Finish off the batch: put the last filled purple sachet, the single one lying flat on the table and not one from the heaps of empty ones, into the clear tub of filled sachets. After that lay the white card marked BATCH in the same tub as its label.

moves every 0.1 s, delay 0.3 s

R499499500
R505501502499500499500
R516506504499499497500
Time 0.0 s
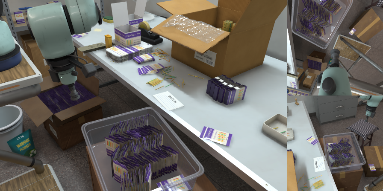C533 R455590384512599505463509407040e434458421

R528511506498498495500
R537515508496498494500
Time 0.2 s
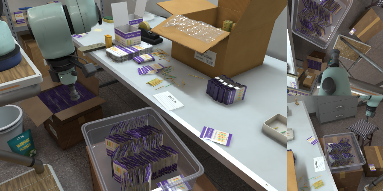C533 R455590384512599505463509408040e434458421

R543516510496498494500
R545517510496498493500
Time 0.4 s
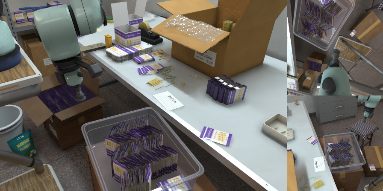C533 R460592385515599504464509407040e435459421

R545517510496498492500
R545517510496498492500
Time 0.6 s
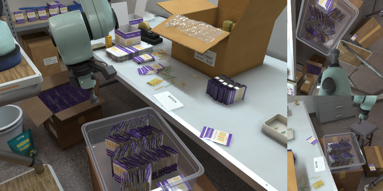C533 R469596387519598501466508406040e439462421

R545517510496498493500
R544517510496498493500
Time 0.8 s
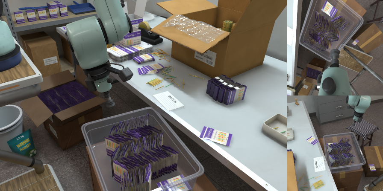C533 R479600389524597499468507405040e444466421

R545517510496498493500
R545517510497498493500
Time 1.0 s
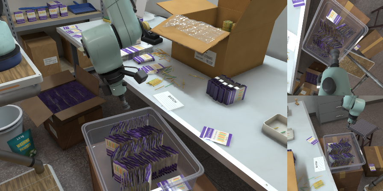C533 R489604392529596496470505405040e448471421

R545518511497497495500
R545517510497497496500
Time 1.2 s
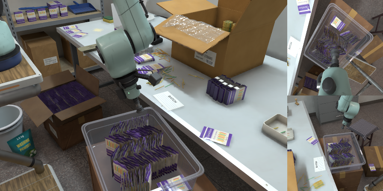C533 R499608394534594494472504404040e453476421

R545517511498497497500
R545517509499498498500e522536528
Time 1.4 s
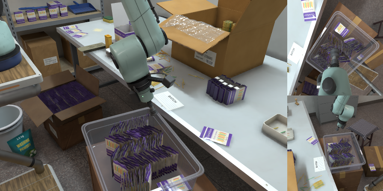C533 R510612396538592492473503404040e458481422

R545517510499498500500e520540532
R545516510499498501500
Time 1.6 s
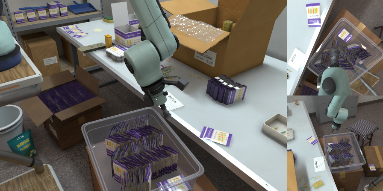C533 R520617398540591491476502403040e463488427

R545516510499497502500
R545517510500497504500
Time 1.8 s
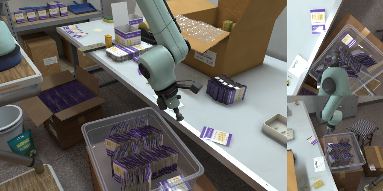C533 R530621400541591492477501403040e468496434

R540515509501498505500
R533512507501498504500
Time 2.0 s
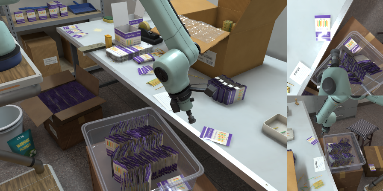C533 R540625402540591492479500402040e472506441

R523508505501498503500
R511504503
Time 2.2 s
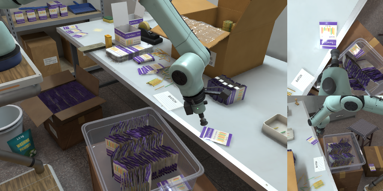C533 R550629405536593493481500402040e475518446

R504500501
hold
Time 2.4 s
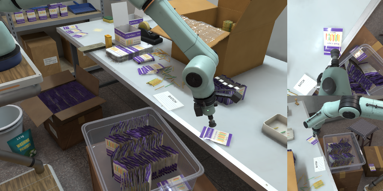C533 R557632406533594495483500401040e477528448

hold
hold
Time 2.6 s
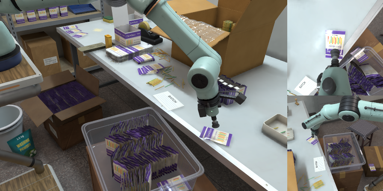C533 R559633407532595495483501401040e478532447

hold
hold
R498497500
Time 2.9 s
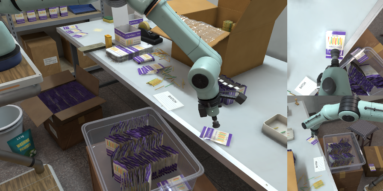C533 R559633407532594495483501401040e478532447

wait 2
R499498500
hold
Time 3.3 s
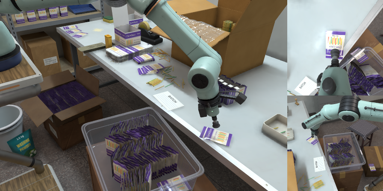C533 R559632406532594495483501401040e478532447

R499499500500500501460
R500505501500500503500
R502512501501500506500
R503518501501500509500
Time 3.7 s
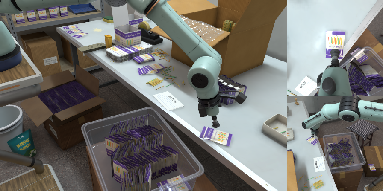C533 R559632406532594495483501401040e478532447

R504520501501500509500
R502518501501500506500
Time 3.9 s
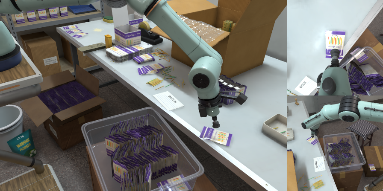C533 R560633407530595495483500401040e478534447

R500513500
R499506501
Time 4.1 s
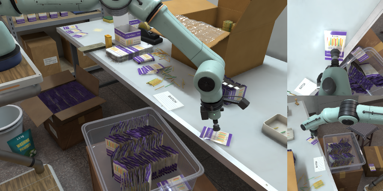C533 R561637407524597496483500401000e478541445

hold
hold
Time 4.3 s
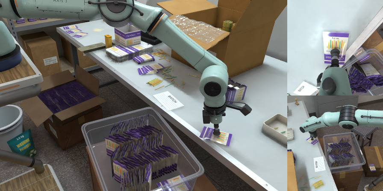C533 R561642407519598497483500401000e479548443

R500500500500500499500
R502500500500500498500
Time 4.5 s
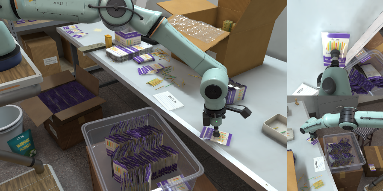C533 R561644407518598497483500401000e478549443

R501500500
hold
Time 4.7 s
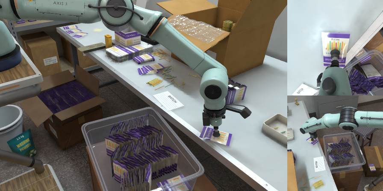C533 R561644407518598497483500401000e478549443

hold
R498488499499498498500
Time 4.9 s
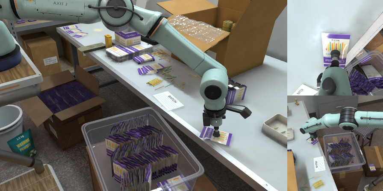C533 R562644407520598497483500401000e478550442

R496475497498495496500
R489468493496490494500
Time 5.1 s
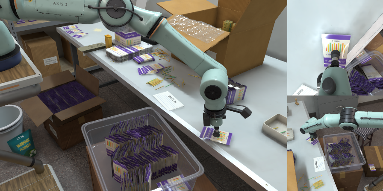C533 R562644407520598497483500401000e478550442

R480470487494487494500
R472479481493485495500
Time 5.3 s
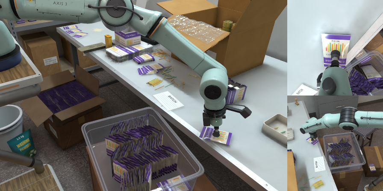C533 R562642407521598497485500401000e478548443

R467490478493484496500
R465500477495484498500
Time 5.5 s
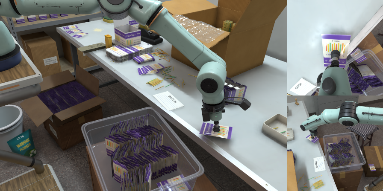C533 R560636405525597496491498400000e478538445

R466505478497483501500
R467509478499482504500
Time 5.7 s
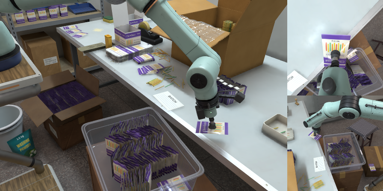C533 R554631401530595493503492400000e477527445

R469511479500482506500
R470513480501483507500
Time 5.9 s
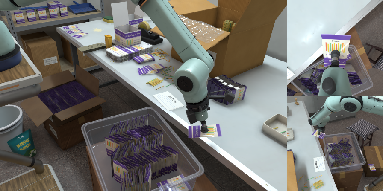C533 R546631396532594493514488402000e476520440

R473513482502484507500
R477511485502487507500
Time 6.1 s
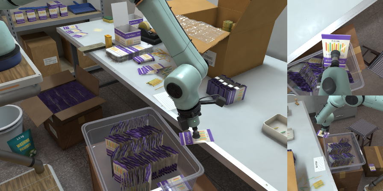C533 R539633392530595496528487405000e476517433

R482508488501490506500
R488505493501494503500
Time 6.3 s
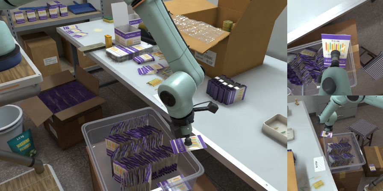C533 R533636387525597500541489409000e475517426

R494502497501497501500
R498500499
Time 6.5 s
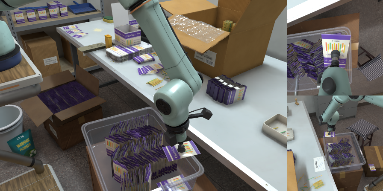C533 R528639384520598504551493414000e474518421

R499499499
R499499499500500500500
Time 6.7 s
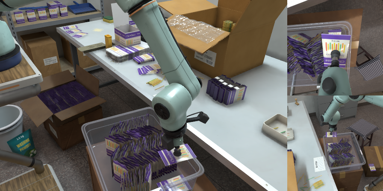C533 R525640382517598505555495417000e474518419

R499499500
hold
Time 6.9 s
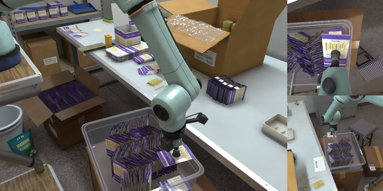C533 R525640382516598506556496417000e474519418

hold
hold
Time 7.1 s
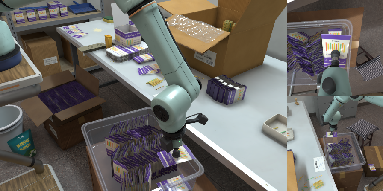C533 R525640382516598506556496417000e474519418

hold
R500499500
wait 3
R500505502500497500500
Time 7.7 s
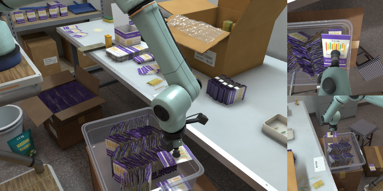C533 R525641382516599506556496417000e474519418

R501514503500494500500
R500525502500495499500
R499533501500497499500
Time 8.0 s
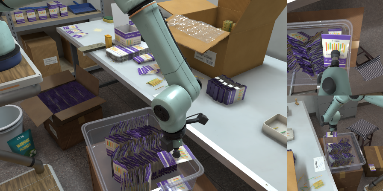C533 R525641382516599506556496418000e474519418

R500537501
R500537500
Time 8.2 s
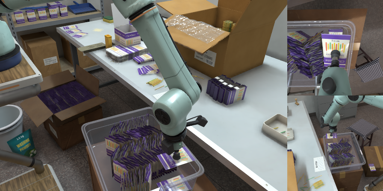C533 R525645382516599507560496420000e475522418

R499536499
R499533500
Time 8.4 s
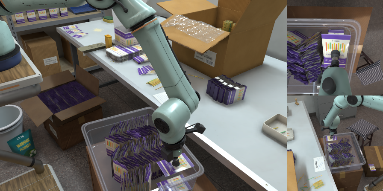C533 R525653383516599507562496421000e476528416

R499526500
R499518500
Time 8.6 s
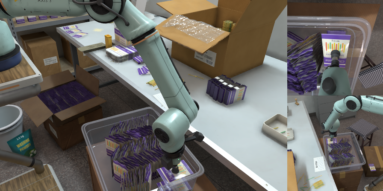C533 R525662383516599507562496421000e476536416

R499513500
R499510501
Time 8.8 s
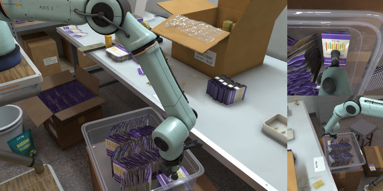C533 R525669383516599507562496421000e476543415

R499505500
R500501500
